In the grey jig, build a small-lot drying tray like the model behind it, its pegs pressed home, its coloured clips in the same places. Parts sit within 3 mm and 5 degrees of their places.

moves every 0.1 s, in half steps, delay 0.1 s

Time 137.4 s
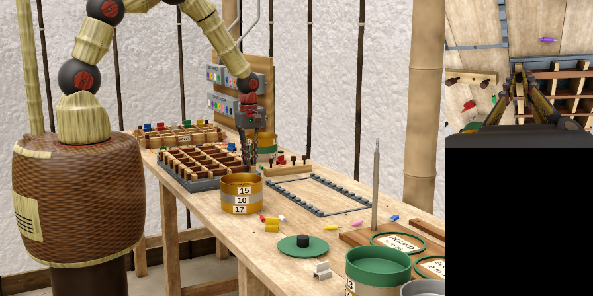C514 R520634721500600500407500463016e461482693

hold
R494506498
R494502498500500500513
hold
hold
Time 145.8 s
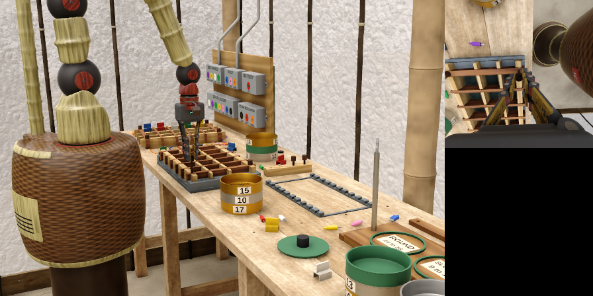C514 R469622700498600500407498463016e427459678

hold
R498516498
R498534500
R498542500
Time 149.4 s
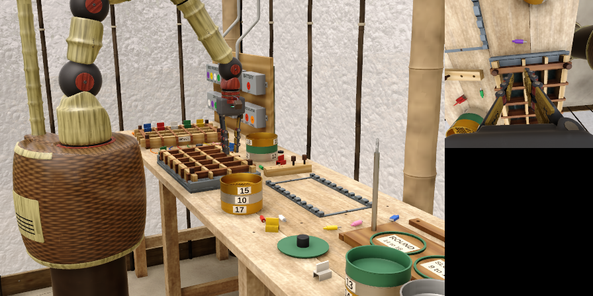C514 R510620717498600499405498468026e449471687

R628496554500506496500
R628496554500506496500
R628496554502506496500
R626496551
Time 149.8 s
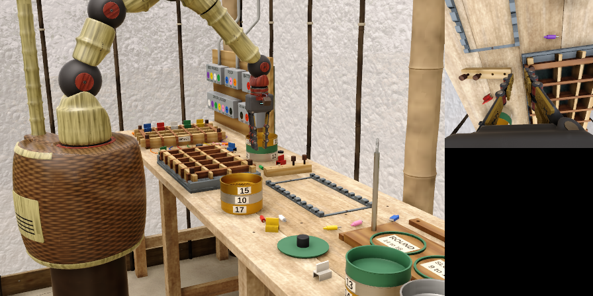C514 R533620727499600499404498471026e460479692

R624498551502504498500
R616502549500504496500
R588516540
R555528526
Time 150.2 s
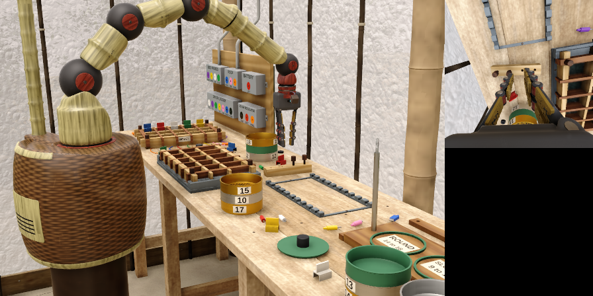C514 R559622738499600499403499474026e476499699

R524522511
hold
R496494500502500498500
hold
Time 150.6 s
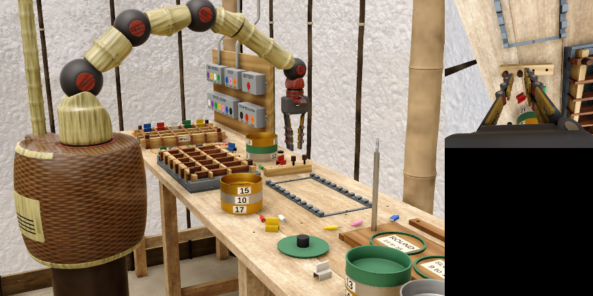C514 R563625739500600500403500474026e479504700

hold
R496514504
R492526506
R490538506
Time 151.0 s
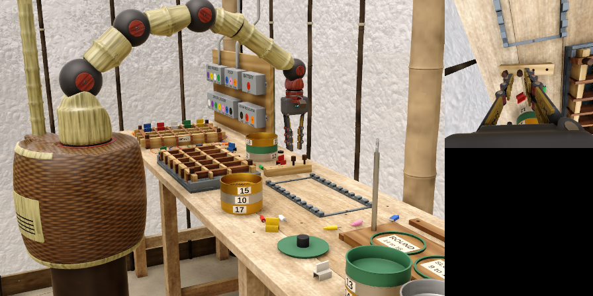C514 R562628740500600500403500474026e479505701

R494534504500500498484
R496530502
R498520500
R496510500
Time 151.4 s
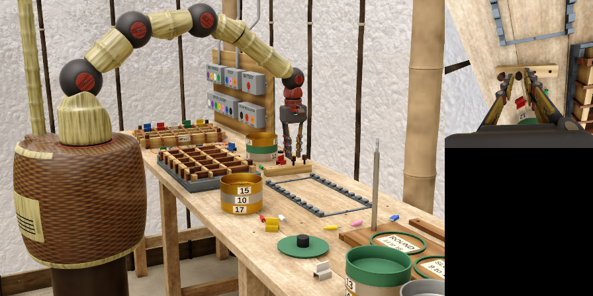C514 R562634740500600500403500474023e480508701

hold
hold
hold
R496498498500500502494
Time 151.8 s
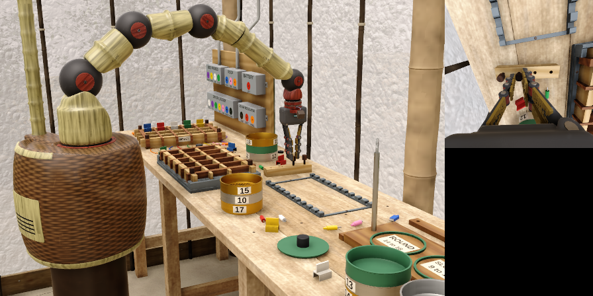C514 R562635740501600500403501474015e480509702

hold
hold
R496498500
hold
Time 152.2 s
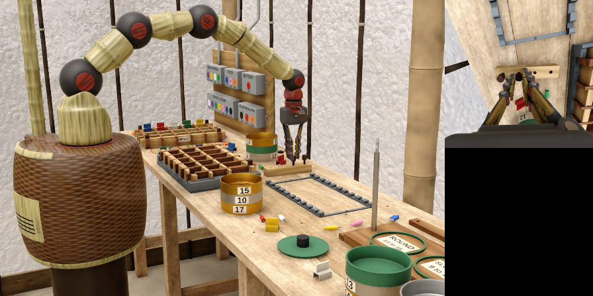C514 R562635740500600500403500474015e481509701

hold
hold
R496466500
R496428500
R496386502
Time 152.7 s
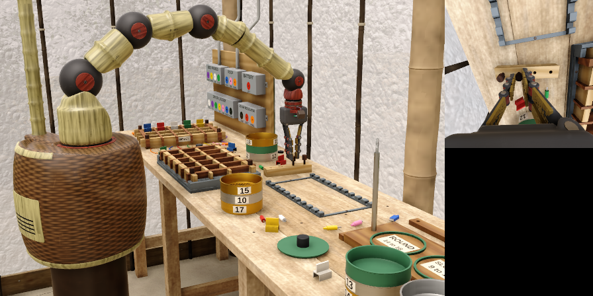C514 R561634740499600500403499474015e480508701

R486374507
R459388528
R432414553500498500500
R409452572
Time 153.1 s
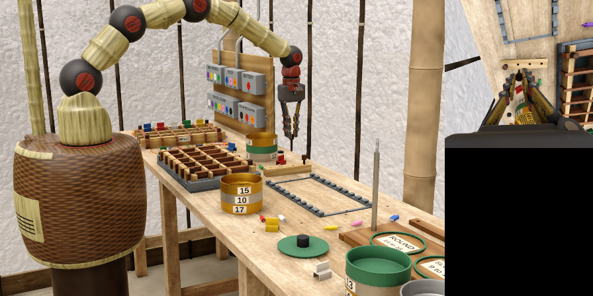C514 R559612742500600501403500474015e474494700

R398474582498496500500
R394488584500494502500
R394490584500494502500
R394492582502494502500
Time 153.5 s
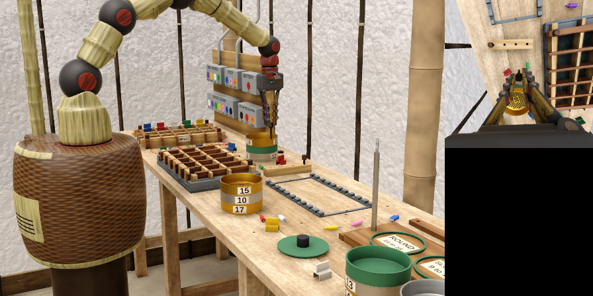C514 R540606758501600500404501471015e462485706

R394492582502494502500
R394494582502494502500
R396498582500494500500
R396502582500494500500
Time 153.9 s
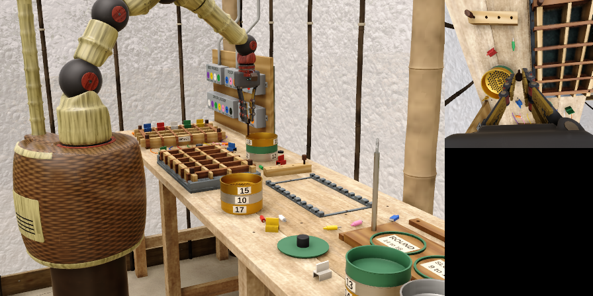C514 R519605774500600500405500468015e451480713

R396504582500494502500
R399506580502494502500
R407512572
R430524553
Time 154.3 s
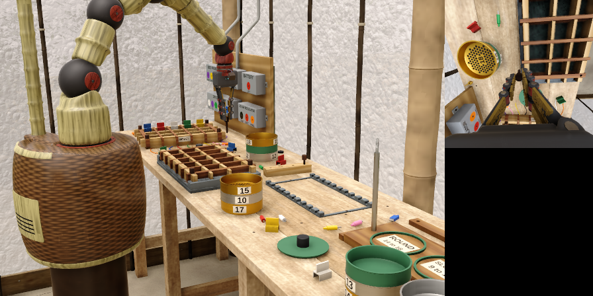C514 R496606793501600500407500463015e439480724

R457532530
R482524511
hold
hold
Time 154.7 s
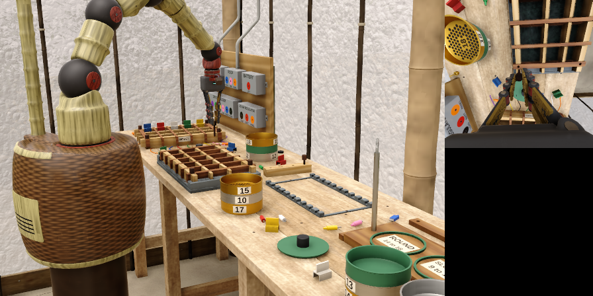C514 R488612800500600500407500463015e437483727

R500496496
R500498498500498500500
R500498498
hold
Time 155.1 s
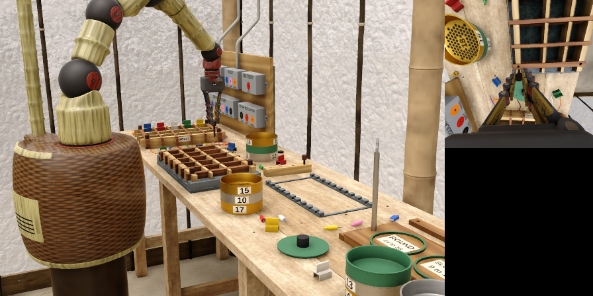C514 R488612800500600500407500463015e438483727

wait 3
R500496496
hold
R500494496
hold
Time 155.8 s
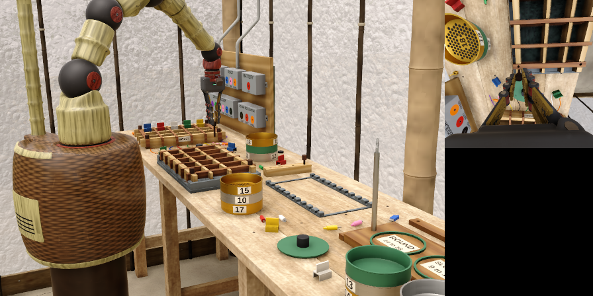C514 R488612800500600500407500462015e438483727

R500496496
hold
R500506496
R502520496
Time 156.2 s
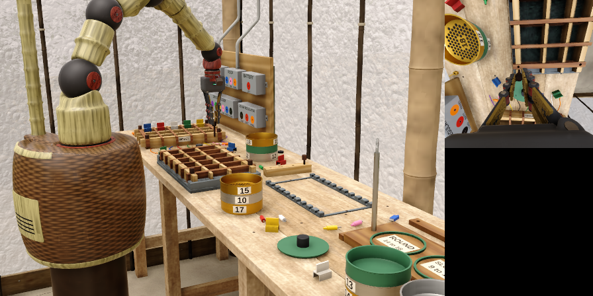C514 R488612799500600500407500462015e438483727

R502532496
R504530496
R502522496
R500514496
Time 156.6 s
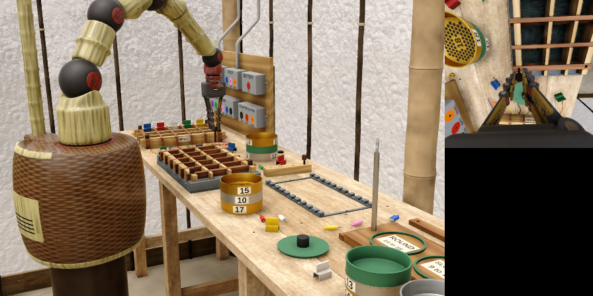C514 R489618799500600500407500462015e439486729

R498510496
R500512498
R500512496
hold
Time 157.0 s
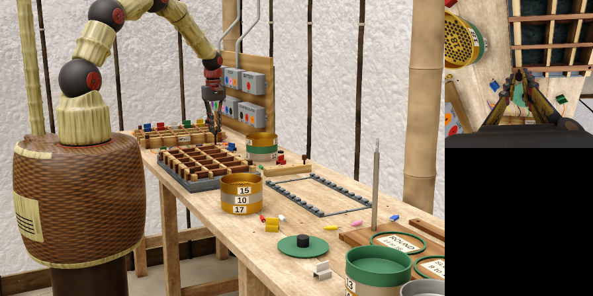C514 R488621799500600500407500462015e440488730

hold
hold
R498514498
R500532498
R500542496
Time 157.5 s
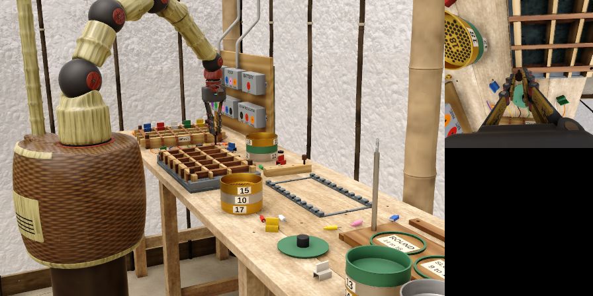C514 R489622799500600500407500462015e440489730

R500532498
R500524496
R498526494
R498520496
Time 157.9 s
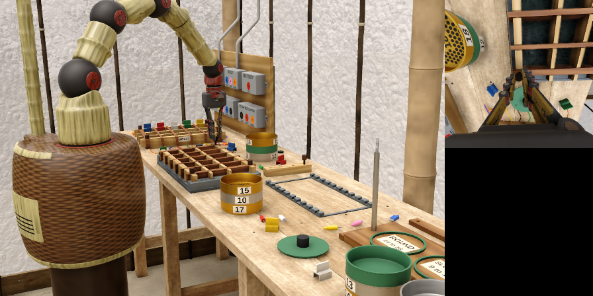C514 R489629799500600500407500462015e441492732

hold
hold
hold
R498512494
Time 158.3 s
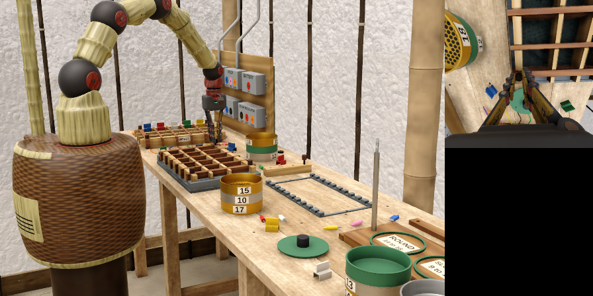C514 R489631799500600500407500462015e442494733

R498518494
R498524494
R500522496
R498518494
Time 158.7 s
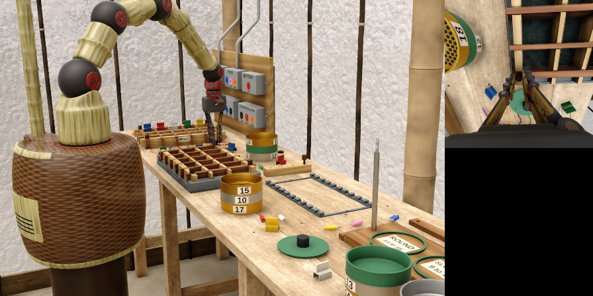C514 R489633799500600500407500462016e442495733

hold
hold
hold
hold
R498506494
